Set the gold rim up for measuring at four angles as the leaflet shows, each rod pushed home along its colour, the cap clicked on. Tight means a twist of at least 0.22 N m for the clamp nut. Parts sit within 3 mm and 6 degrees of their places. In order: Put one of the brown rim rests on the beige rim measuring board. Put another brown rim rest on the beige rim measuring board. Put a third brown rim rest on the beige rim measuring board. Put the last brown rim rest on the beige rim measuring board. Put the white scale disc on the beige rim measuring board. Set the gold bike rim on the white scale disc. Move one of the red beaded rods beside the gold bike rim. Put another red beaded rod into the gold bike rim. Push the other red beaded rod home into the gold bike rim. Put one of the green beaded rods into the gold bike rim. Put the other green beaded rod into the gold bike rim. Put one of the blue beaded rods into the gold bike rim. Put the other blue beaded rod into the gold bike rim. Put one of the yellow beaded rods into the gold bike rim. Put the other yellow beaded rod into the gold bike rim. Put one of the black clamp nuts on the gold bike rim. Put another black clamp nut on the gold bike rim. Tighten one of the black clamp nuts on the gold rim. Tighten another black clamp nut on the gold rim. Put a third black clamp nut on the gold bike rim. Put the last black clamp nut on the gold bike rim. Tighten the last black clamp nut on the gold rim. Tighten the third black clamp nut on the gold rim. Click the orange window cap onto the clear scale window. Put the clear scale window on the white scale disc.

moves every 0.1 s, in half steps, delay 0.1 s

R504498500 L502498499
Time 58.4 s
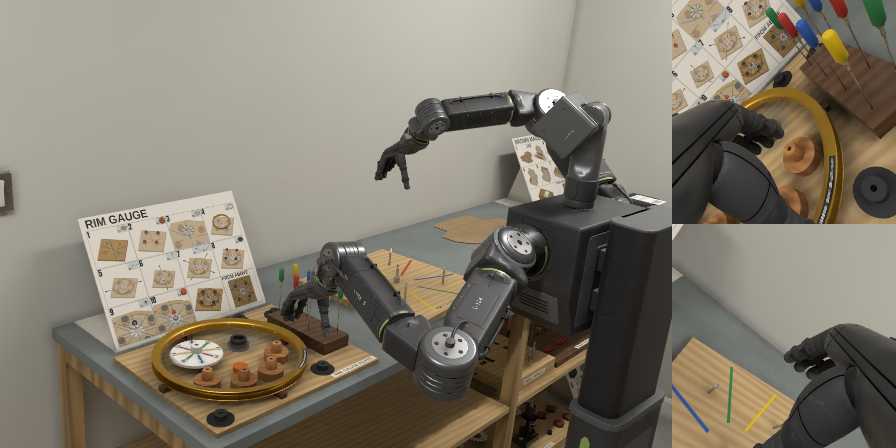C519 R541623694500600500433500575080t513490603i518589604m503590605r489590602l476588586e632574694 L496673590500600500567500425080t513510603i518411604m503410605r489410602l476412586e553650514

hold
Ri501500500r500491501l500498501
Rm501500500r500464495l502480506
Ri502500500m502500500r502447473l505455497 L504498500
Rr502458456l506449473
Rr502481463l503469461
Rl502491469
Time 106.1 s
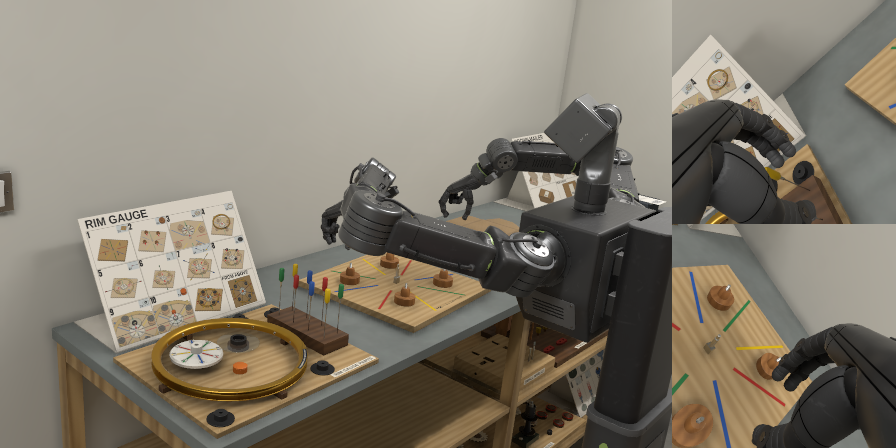C519 R588650721499600500407499536037t513514604i520564605m506564605r492533555l482533550e686610719 L507649647500600501575501434037t513486604i520436605m505436606r491467556l482467550e521606556

L383498402500472500500e513526436
L382500403500472500500e513526445
L382500403498472501500e511524457
L382500403498472501500e510518466
L382500403498474501500e509514473
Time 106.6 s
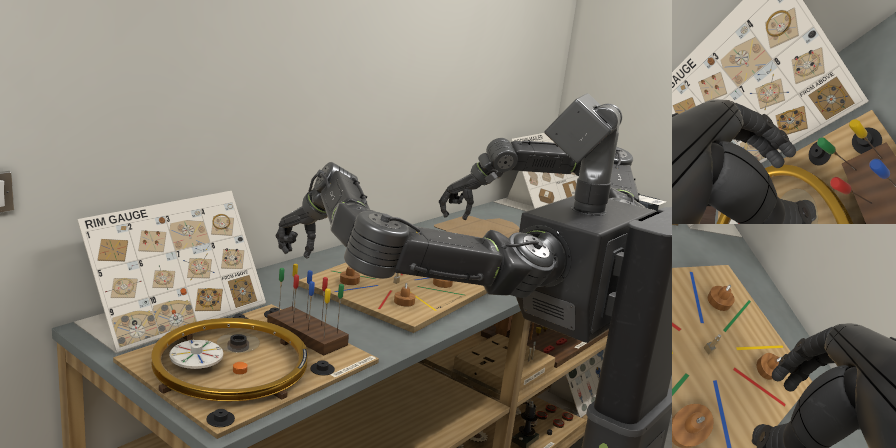C519 R588650721499600500407499536037t513514604i520564605m506564605r492533555l482533550e685610719 L484649628500600501586500449037t513486604i520436605m505436606r491467556l482467550e523612543

L382500405499474503500
L382502405499472503500
L384510404499470503500
L385522406499468503500
L391542410498468501500
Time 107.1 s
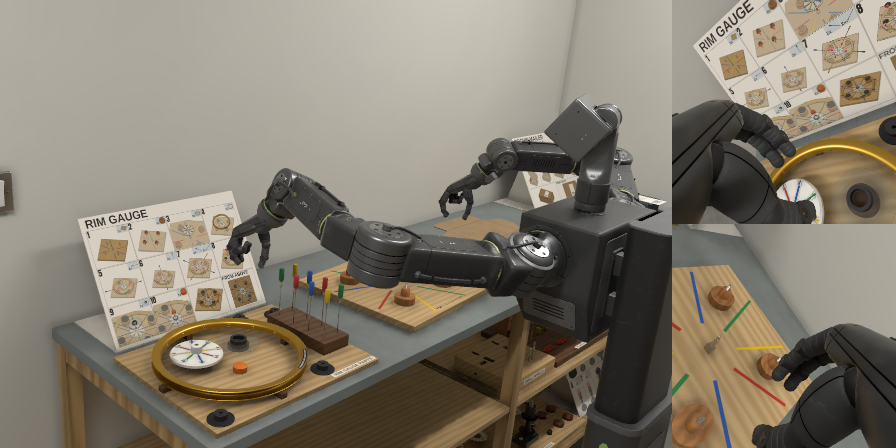C519 R588650721499600500407499536037t513514604i520564605m506564605r492533555l482533550e685610719 L460650610500600500594500466037t513486604i520436605m505436606r491467556l482467550e525614539

L398562418498466501500
L414588429499464503500
L429608442499464503500
L449626458499464503500
L465636473499468503500e481532540
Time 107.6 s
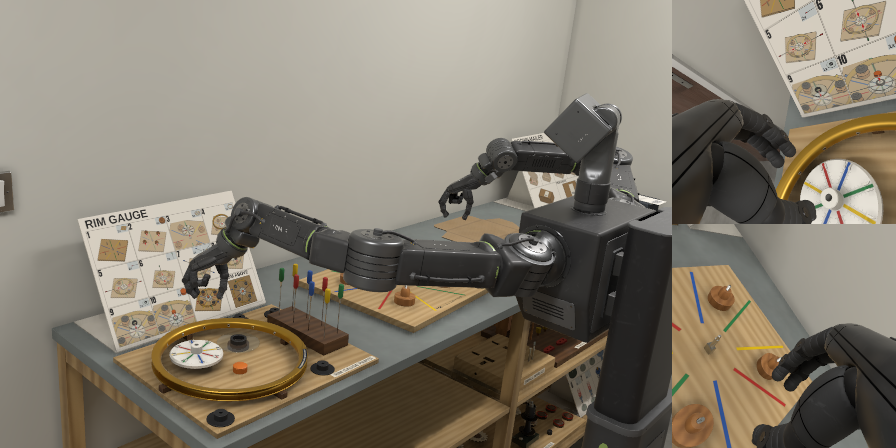C519 R588650721499600500407499536037t513514604i520564605m506564605r492533555l482533550e685610719 L442665595501600500599499488037t513486604i520436605m505436606r491467556l482467550e523618542

L483610485499476503500
L493568494499486503500
hold
hold
hold
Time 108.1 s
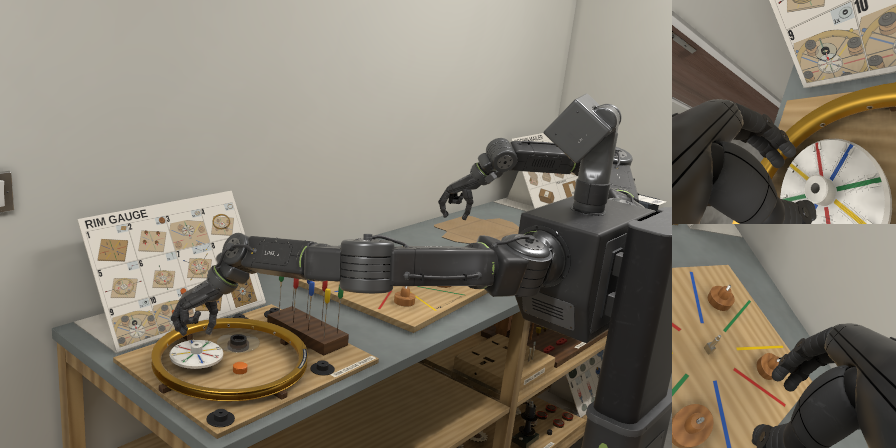C519 R588650721499600500407499536037t513514604i520564605m506564605r492533555l482533550e685610719 L438681593500600499600500501037t513486604i520436605m505436606r491467556l482467550e521623547

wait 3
L503498501
R503500501
hold
L503498501
R504500500
hold
hold
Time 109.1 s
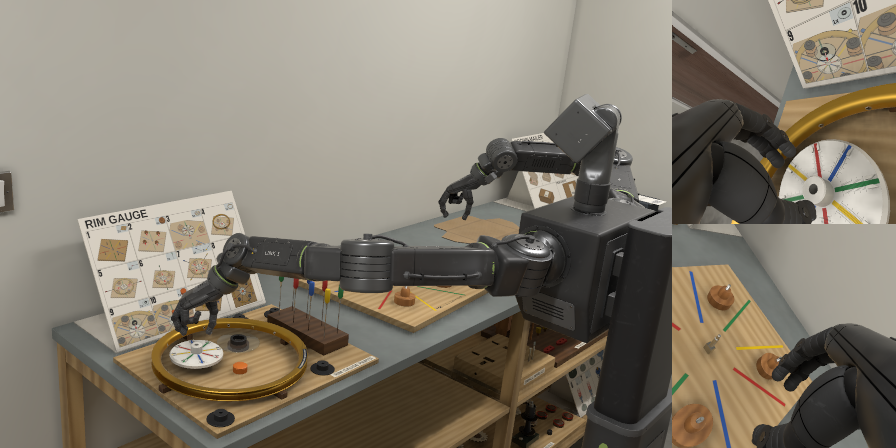C519 R588650722499600500407499536037t513514604i520564605m506564605r492533555l482533550e685610719 L438682593500600499600500501037t513486604i520436605m505436606r491467556l482467550e520623547

hold
L504516499
L505536496
L505552496
L505556496502500499500
L503542497
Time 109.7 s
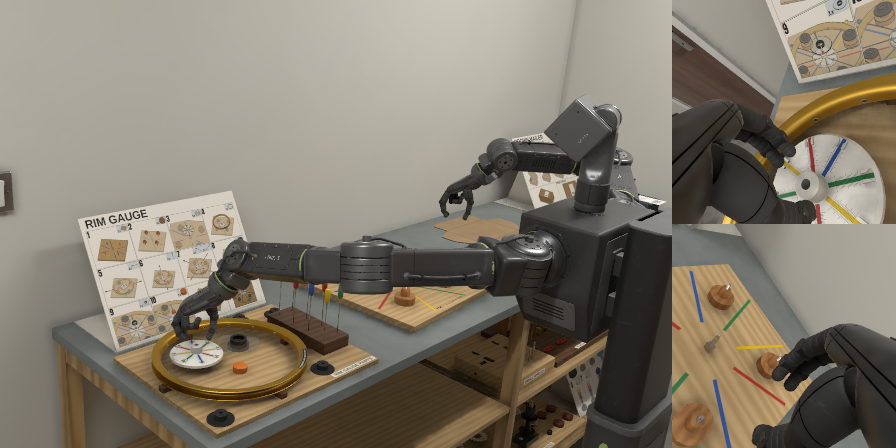C519 R588650722499600500407499536037t513514604i520564605m506564605r492533555l482533550e686611719 L438686593500600499600500501037t513486604i520436605m505436606r491467556l482467550e520624547

hold
hold
hold
hold
Lt500495500i500506500m500506499
Lt500489500i500511500m500512499
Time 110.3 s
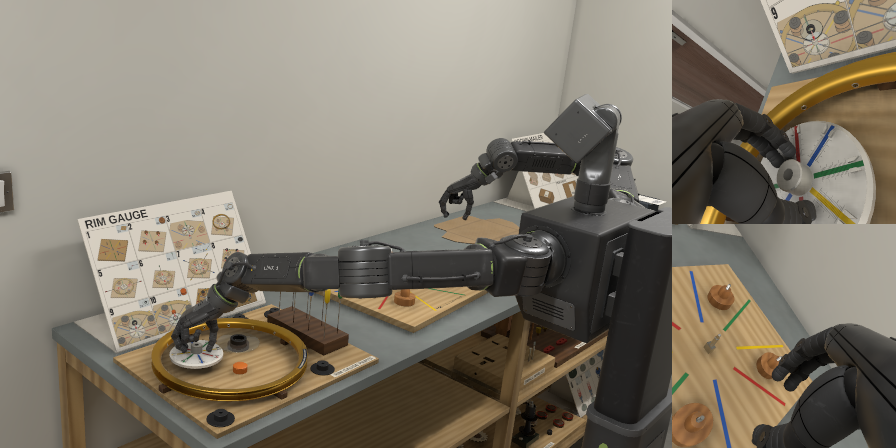C519 R588650722499600500407499536037t513514604i520564605m506564605r492533555l482533550e686611719 L438691592500600500600500501037t513486604i520436605m505436606r491467556l482467550e520626548

Lt500488500i500512500m500513500
Lt500491500i500505500m500505500
Lt500501500
Lt501495498i499503499m500502498r500500499l500500499
Lt501488496i498507498m499506497r500500497l501500498
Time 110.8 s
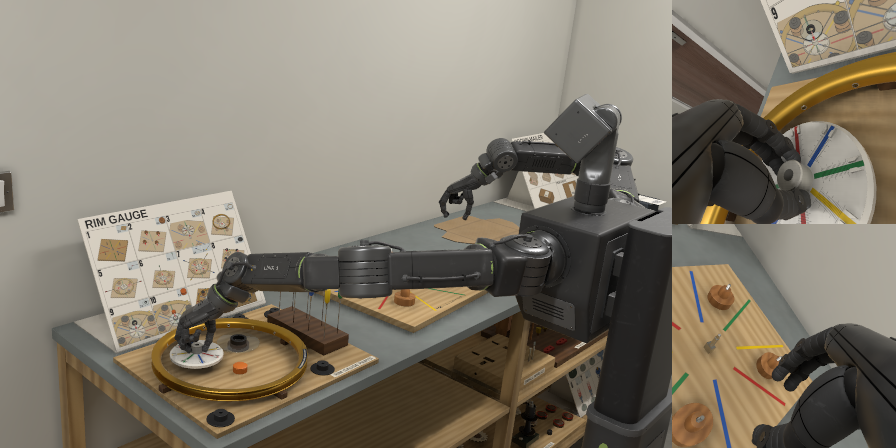C519 R588650722499600500407499536037t513514604i520564605m506564605r492533555l482533550e686611719 L438691592500600500600500501019t513477605i521445606m506446605r491467556l482467550e520626548

Lt502484495i498508497m499507497
R515498490500502500500 L503482501i499508497r500500497l501500498
R539496474500504500500 L504454500501504502500i499509498m500507498l501500498
R549496467 L506420509501512502500t501485496i499509498r500500498
R541496473500504500500 L513394521500522500500r500500498l500500498
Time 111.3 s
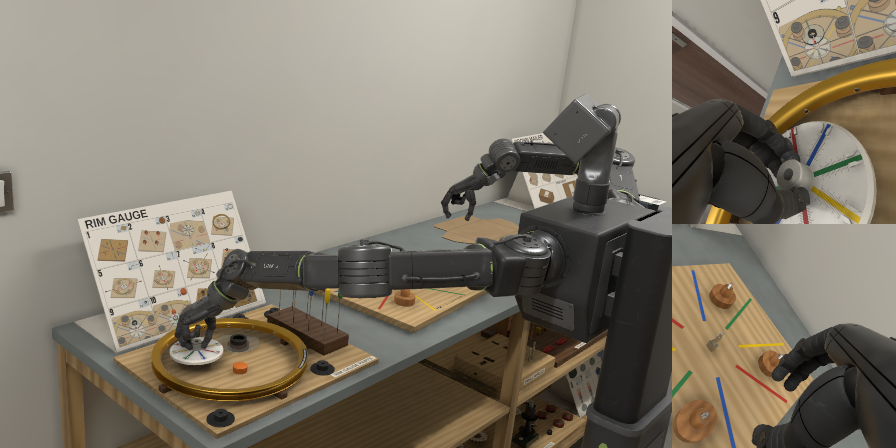C519 R590650720500600500407500537037t513514604i520564605m506564605r492533555l482533550e687611719 L438688593500600500600500500016t513475604i520446605m505448605r492467552l483467547e520626548

L522398549500532500500i499509497r500500498l500500498e502466499
L532426584500536500500
R504500499499500498500 L542458615500536500500r500499498l500499498
R503500501 L548482631500534500500
L550490637500534500500
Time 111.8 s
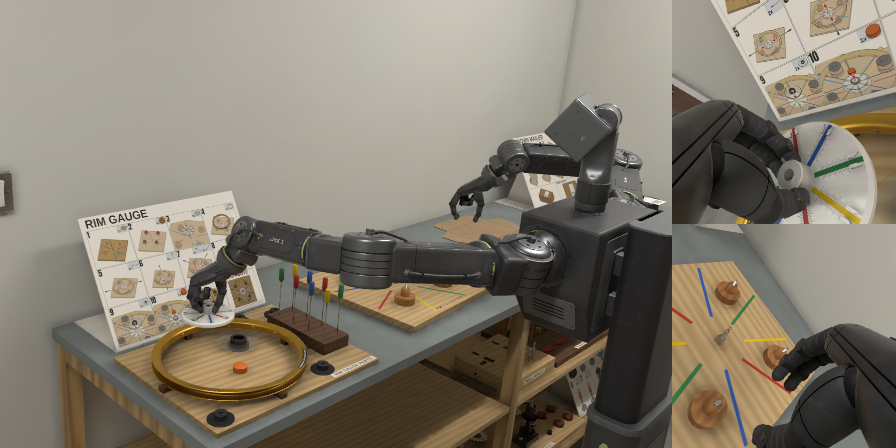C519 R594650717500600500408500538037t513514604i520564605m506564605r492533555l482533550e691612718 L443673606500600500598500480015t513476604i520447605m505448605r492466549l482467544e520620547

L553494638500534500500e483490571
L553496638500534500500r500499499l500499499e487492574
L553498638500532500500e488492582
L551498639502532499500e491496585
L551498639502532499500e495496590
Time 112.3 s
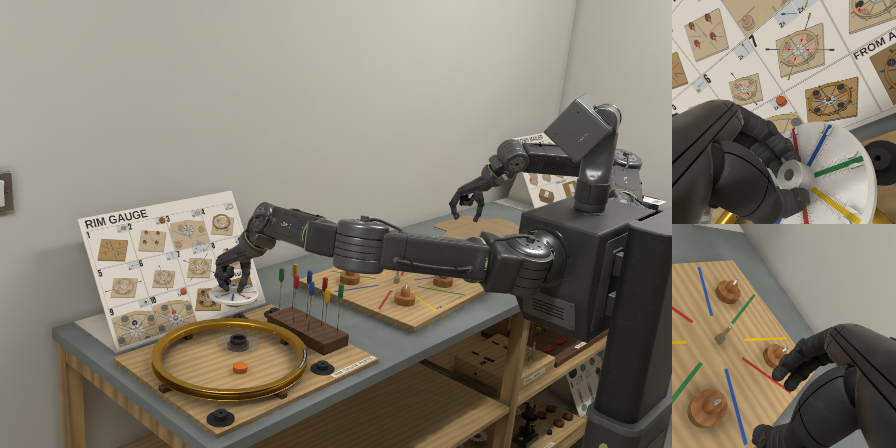C519 R594650717500600500408500538037t513514604i520564605m506564605r492533555l482533550e691612718 L453673633500600499591500459015t513476604i520447605m505448605r492465548l482465543e518619560

L552498636502534499500t500485495r500499499
L554496636501534502500
L563496630501534502500
L579498621503534501500
L595498608502534499500
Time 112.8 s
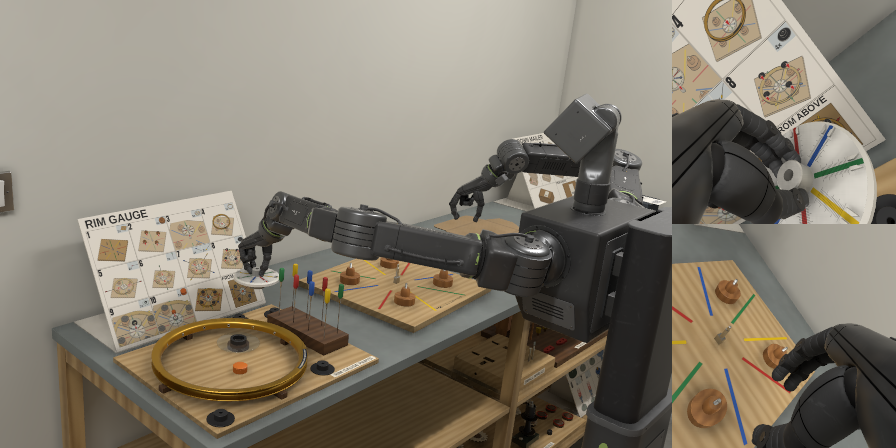C519 R594650717500600500408500538037t513514604i520564605m506564605r492533555l482533550e691612718 L463673660500600500579500439015t512476604i520447605m505448605r492464547l482465543e517619578

L611498594502534499500e507494545
L621496581500534500500e508488536
L627496574500534500500e509484533
L630498571500534500500
L630498571502534499500
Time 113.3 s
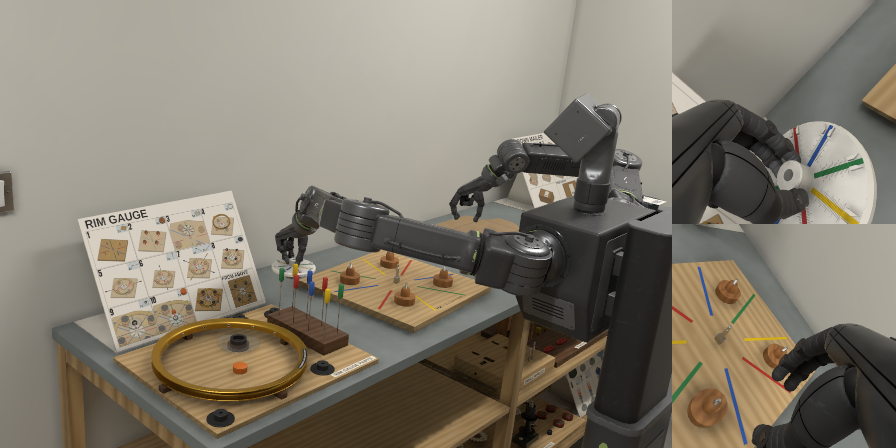C519 R595650717500600500408500538037t513514604i520564605m506564605r492533555l482533550e691612718 L485673678500600500563500423015t512476604i520447605m505448605r492464547l482465543e519618586

L630498573502532499500
L628498572502532499500
L628498572500532500500e520496561
L630498571500534500500e523496564
L630496571499534498500e527498569
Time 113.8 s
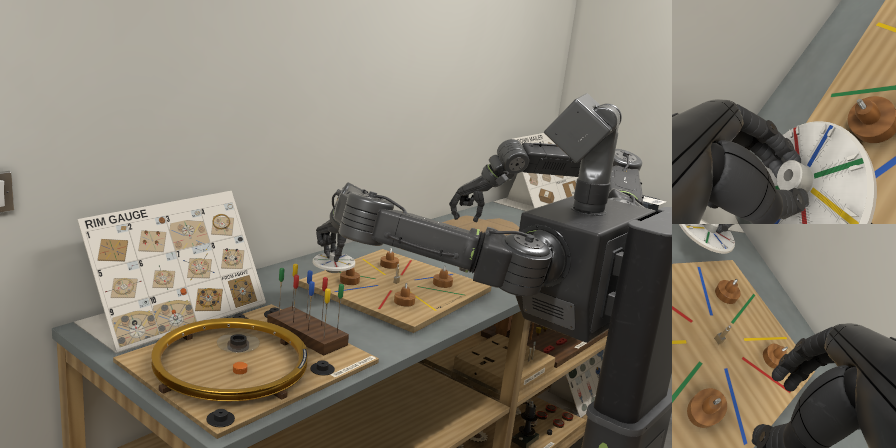C519 R594650717500600500408500538037t513514604i520564605m506564605r492533555l482533550e691612718 L510673692499600500545500411015t512476604i520447605m505448605r492464547l482465543e521617595

L630496571501534497500e531500572
L630498571501534497500t502485495e535502572
L628498572502534499500
L628498572500532500500
L628498572500532500500
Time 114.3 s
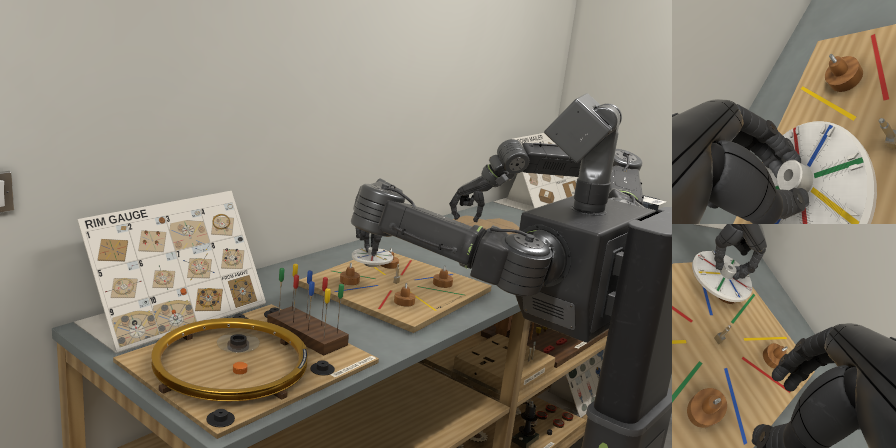C519 R595650717500600500408500538037t513514604i520564605m506564605r492533555l482533550e691612718 L536673706500600500523500403015t512476604i520447605m505448605r492464547l482465543e528616608

L609498558500528500500
L572498536
hold
hold
hold
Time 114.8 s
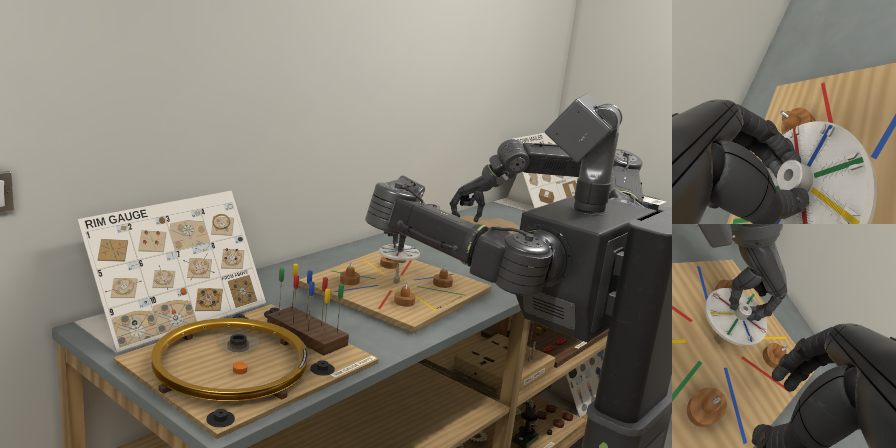C519 R595650718500600500408500538037t513514604i520564605m506564605r492533555l482533550e691612718 L552673716500600499509499400015t512475604i520447605m505448605r492464547l482465543e535618620

L500498496502500499500
hold
hold
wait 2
L499498496
R498498494 L498498494
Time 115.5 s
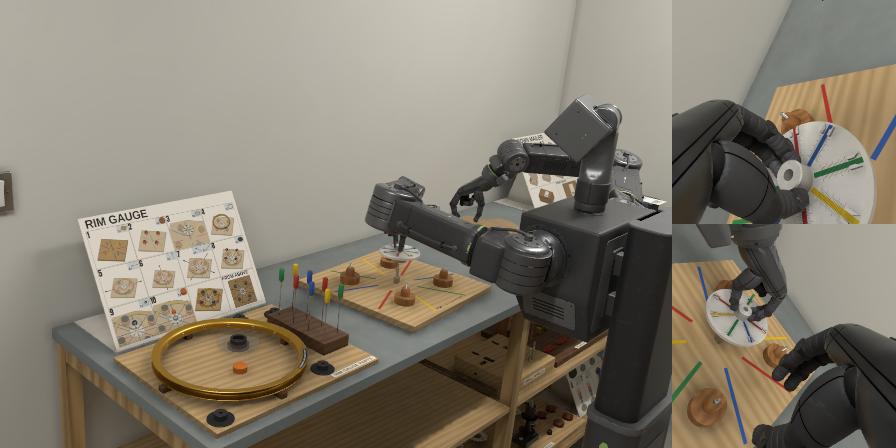C519 R595650717500600500408500538037t513514604i520564605m506564605r492533555l482533550e691612718 L552673716500600500509500400015t512475604i520447605m505448605r492464547l482465543e535618620

R497498493
hold
L500498494
hold
L500498496
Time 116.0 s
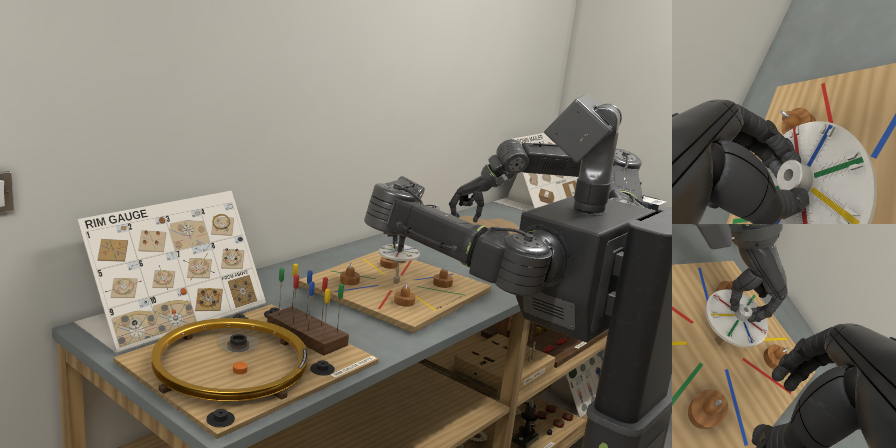C519 R594650717500600500408500538037t513514604i520564605m506564605r492533555l482533550e691612718 L552673715500600500509500400015t512475604i520447605m505448605r492464547l482465543e535618619

R501498497
hold
L500502496501504502500
L500506496503510501500
L500510496503512501500e499508503
L501512497
L501512497
